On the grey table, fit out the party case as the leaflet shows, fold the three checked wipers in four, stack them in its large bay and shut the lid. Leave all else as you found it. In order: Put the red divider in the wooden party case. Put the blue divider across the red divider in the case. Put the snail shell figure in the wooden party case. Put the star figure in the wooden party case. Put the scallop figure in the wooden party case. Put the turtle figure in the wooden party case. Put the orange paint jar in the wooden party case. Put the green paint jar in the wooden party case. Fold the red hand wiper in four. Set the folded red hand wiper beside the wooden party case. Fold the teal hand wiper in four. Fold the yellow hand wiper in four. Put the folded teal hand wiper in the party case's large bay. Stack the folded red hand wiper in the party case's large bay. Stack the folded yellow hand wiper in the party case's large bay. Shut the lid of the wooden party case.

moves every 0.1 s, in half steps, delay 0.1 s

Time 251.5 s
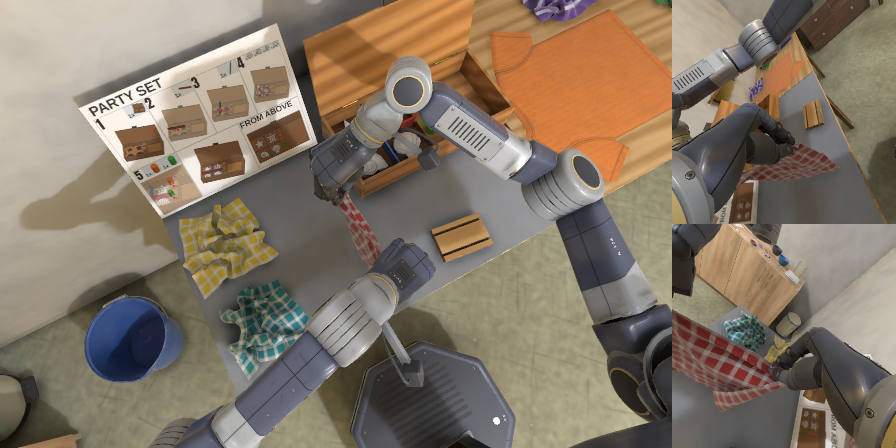C572 R497673320489599491418486445000t518538626i525550626m508548626r490543556l478542551e588654316 L526673284502598520423514438000t515459625i524449626m507450627r490457556l478458551e447654216

hold
R498498507
R498498507
R498500507
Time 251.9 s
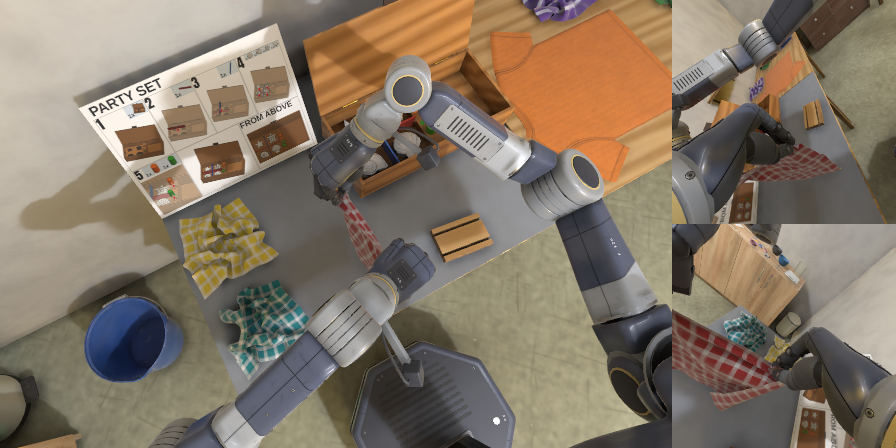C572 R497673321489599491418486445000t518538626i525550626m508548626r490543556l478542551e588654316 L526673284502598520423514438000t515459625i524449626m507450627r490457556l478458551e447654216

R498500507
Ri496490496
hold
hold
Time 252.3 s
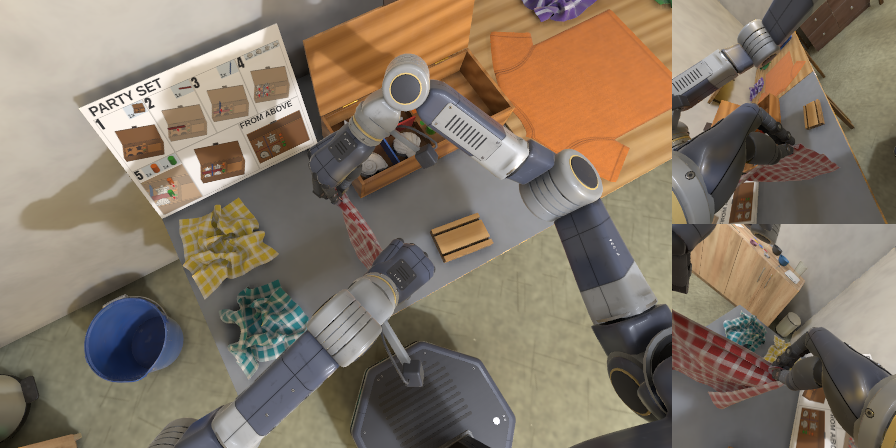C572 R496673321489599491418486444000t518538626i525550626m508547626r490543556l478542551e587654316 L526673284502598520423514438000t515459625i524449626m507450627r490457556l478458551e447654216

hold
hold
R500500506
R498500507
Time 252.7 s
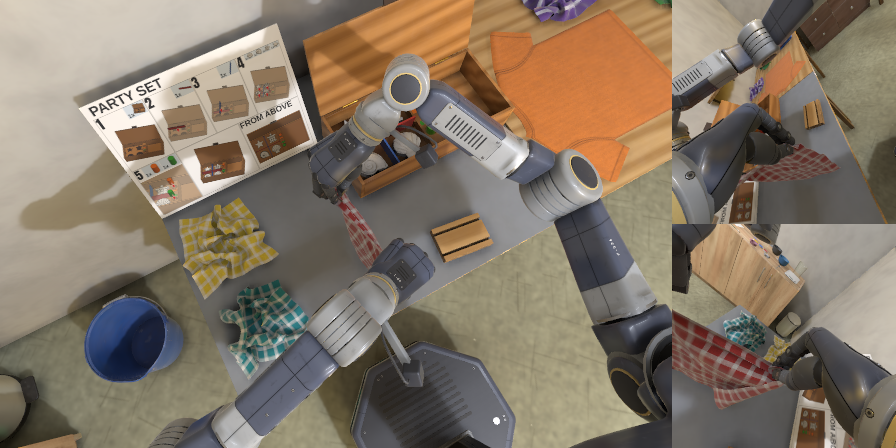C572 R496673321489599491418486444000t518538626i525550626m508547626r490543556l478542551e587654316 L526673284502598520423514438000t515459625i524449626m507450627r490457556l478458551e447654216

R496498508
R496498508
hold
R500500506
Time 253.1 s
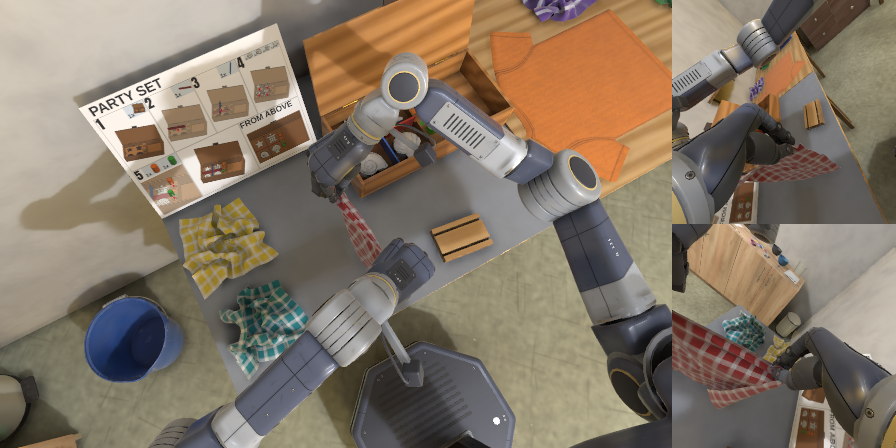C572 R496672322489599491418486445000t519538625i525550626m508547626r490543556l478542551e586654316 L526673284502598520423514438000t515459625i524449626m507450627r490457556l478458551e447654216

hold
hold
hold
hold
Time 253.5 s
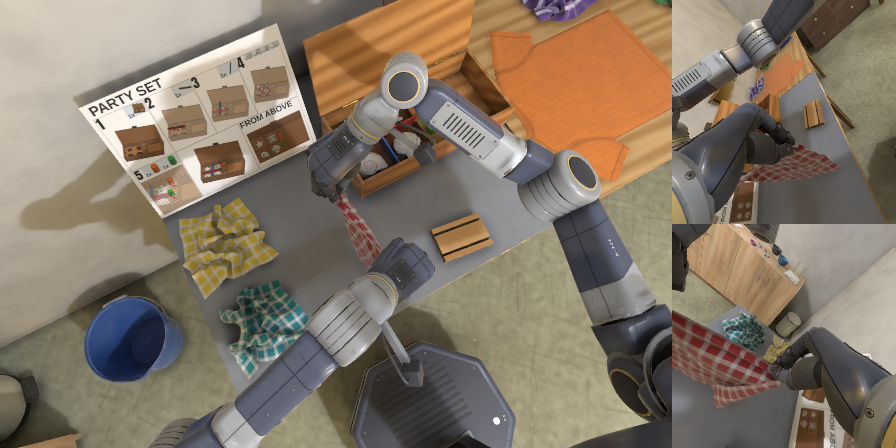C572 R496673322489599491418486444000t519538625i525550626m508547626r490543556l478542551e586654316 L526673284502598520423514438000t515459625i524449626m507450627r490457556l478458551e447654216

hold
hold
hold
hold
R505506503500504500500 L504496494497504499500
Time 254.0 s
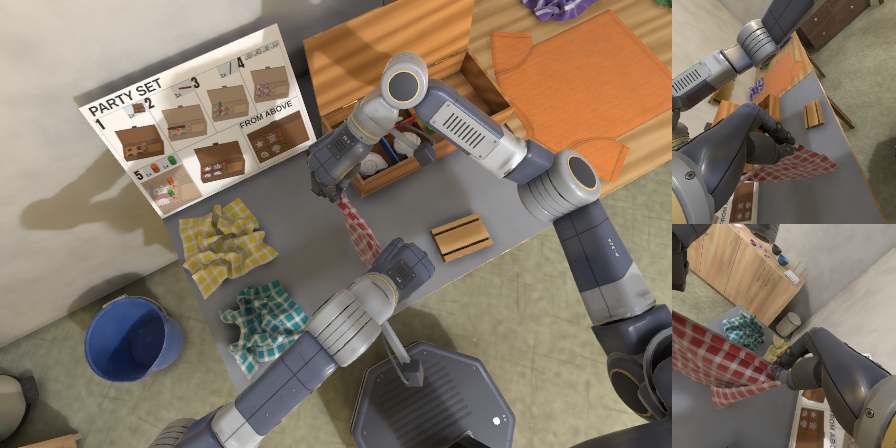C572 R496673322489599491418486445000t519538625i525550626m508547626r490543556l478542551e586654316 L526673284502598520423514438000t515459625i524449626m507450627r490457556l478458551e447654216

R512514498497506497500 L502492493494508496500
R519522494494510496500 L498488494490510495500
R522528491492512494500 L494484496488514495500
R526532490489514493500 L493482498488514495500
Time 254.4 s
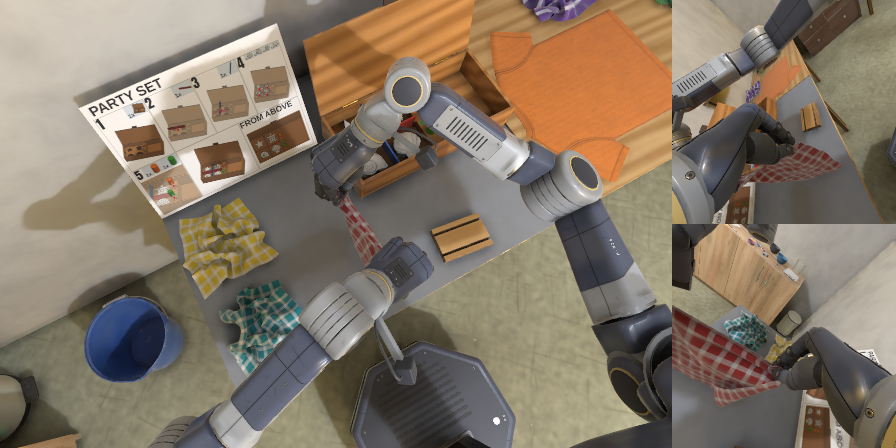C572 R498675321491599488416486448000t519538625i525550626m508547626r490543556l478542551e589656317 L526671283505599515420513441000t515459625i524449626m507450627r490457556l478458551e447655217

R527532487487514494500e534522508 L491482499487514494500
R527530485487512494500 L491482499487516494500
R526526483487512494500 L494482500487516494500
R526524481487510492500 L492482501488514495500
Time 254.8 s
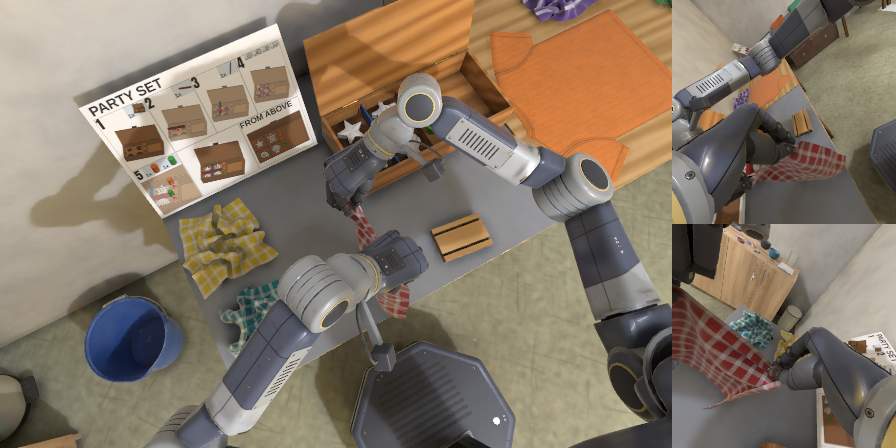C572 R503682318494598480411486457000t518538625i525550626m508547626r490543556l478542551e597661318 L524667283511599505414512450000t515459625i524449626m507450627r490457556l478458551e448656220

R526522481487510492500 L491482499488514495500
R524520482487510492500 L491482499487514494500
R523520480485508492500 L493482498487516494500
R523520480485508492500 L493482498487516494500
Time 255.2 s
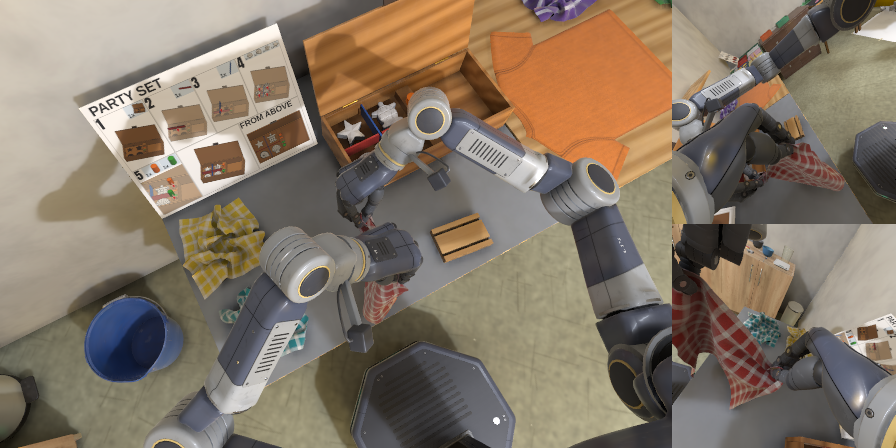C572 R508687314498596471407488466000t518538625i524550626m508547626r490543556l478542551e602667318 L522663282516599494410512458000t515459625i524449626m507450627r490457556l478458551e450656225

R521520481487508492500 L494482500490514495500
R520518483487508492500 L494484500490512495500
R518514484489506493500 L495486497490512495500e508492518
R515512489492504496500 L497488497492510496500e507492515
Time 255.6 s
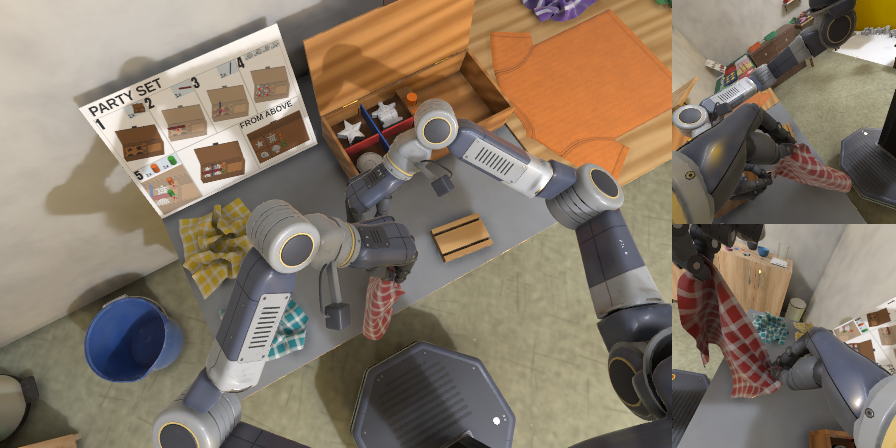C572 R513691310501592461404490473000t518538625i525550626m508547626r490543556l478542551e606671318 L520660282519597484406513467000t515459625i524449626m507450627r490457556l478458551e452656229

R510508493495504497500 L497492499495506497500e503496510
R505504496 L499494498
hold
hold
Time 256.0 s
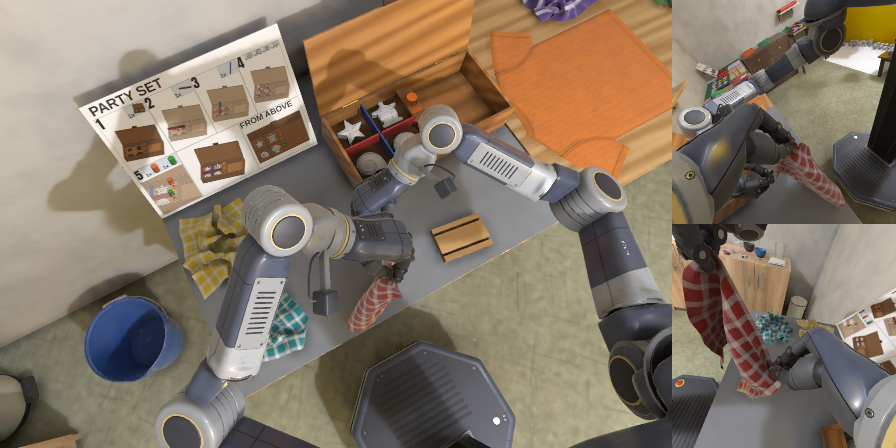C572 R515693308502590457403491476000t519538625i525550626m508547626r490543556l478542551e609673318 L520658282521596479405514471000t515459625i524449626m507449627r490457556l478458551e453655231

hold
hold
R502504508497502499500t498518493i497490496m498493496
R505508515491506499500t498515495i498493497m498496497r500499502l500499501
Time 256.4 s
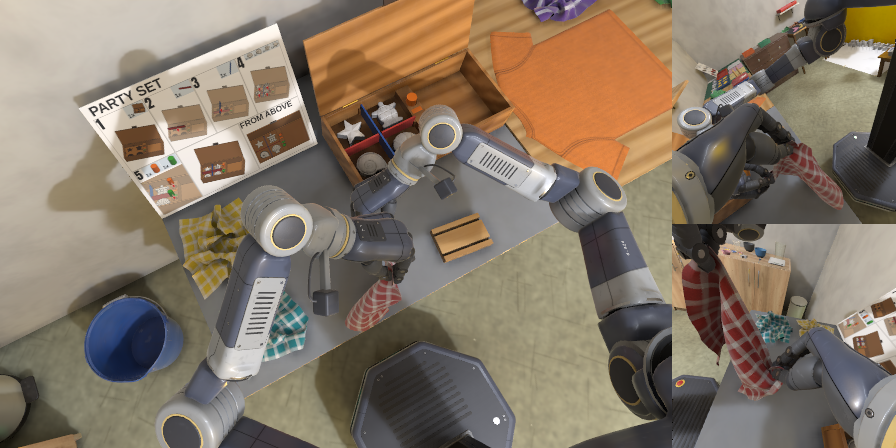C572 R515693308503590457403491476000t519538625i525550626m508547626r490543556l478542551e609673318 L520658282521596479405514471000t515459625i524449626m507449627r490457556l478458551e453655231

R511512522487508498500t497502498i500507501m499507499r500499504l501499503
R516516524482512497500t496502499i499505501m499505499r500497507l501497506
R519518526480514496500t495491500i499510500m499514500r500498507l501498507
R518518524480512496500t495494500i498503498m499507500r500499505e511512496
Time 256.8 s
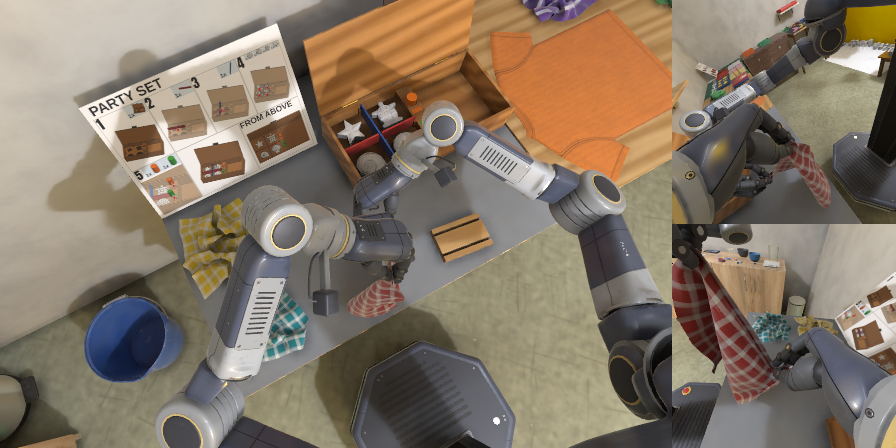C572 R517695312501585448402491483000t518541624i525556627m507552625r490541560l479540554e610676317 L520658282521596479405514471000t515459625i524449626m507449627r490457556l478458551e453655231

R517516520480512496500t497486500i497512498m499514500l500500502
R519516519480512496500t500497500i499503499m500503500r500500502l500500501
R519516519478512497500t501491500i500509500m500508500
R517514520478512497500t501497500i501503501m501503500
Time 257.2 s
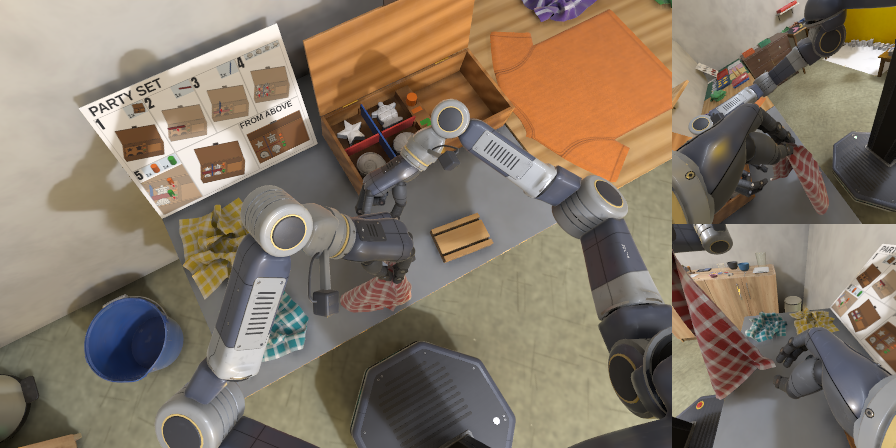C572 R520699316499576435400493494020t514529624i523565625m506565625r490540565l479539559e613679316 L520658282521596479405514471000t515459625i524449626m507450627r490457556l478458551e453655231

R518514517480514496500t501493500i501506501m500506500
R518516517480514496500t500497500i500502500m500503500
R519516519480512498500t500496500i500503500m500503500
R518516517480512498500m500502500
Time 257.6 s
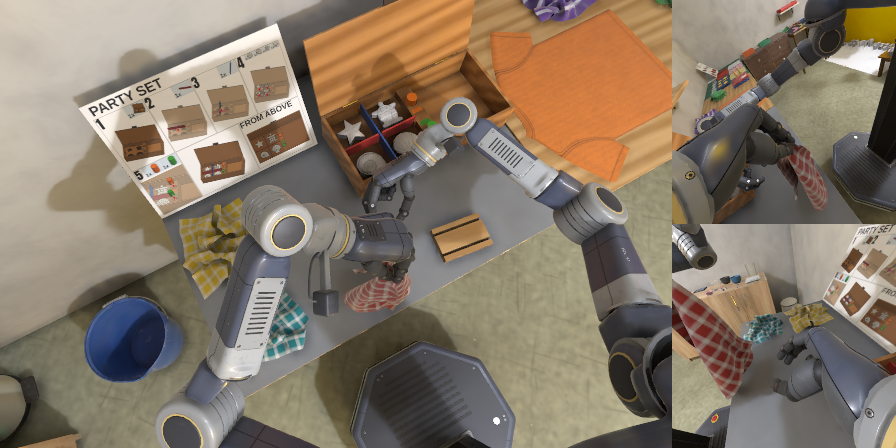C572 R524702320493564424400495505031t515524624i524570626m506570625r490540566l479539559e615683314 L520658282520596479405514471000t515459625i524449626m507450627r490457556l478458551e453655231

R518516515482512495500i500502500
R515512514484510497500
R511508509487506498500
R508506506491504499500
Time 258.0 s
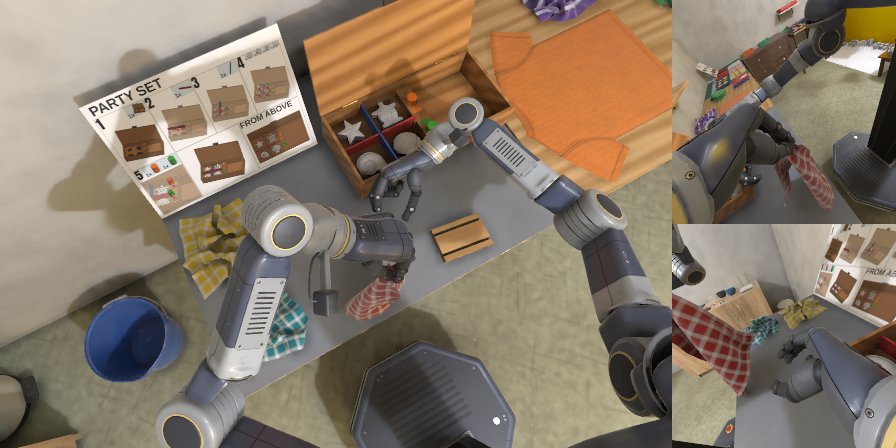C572 R527705324488553416401499514035t515522624i524572626m506572625r490540566l479539559e616687313 L520658282520596479405514471000t515459625i524449626m507450627r490457556l478458551e453655231

hold
hold
R499498498500500500500
hold
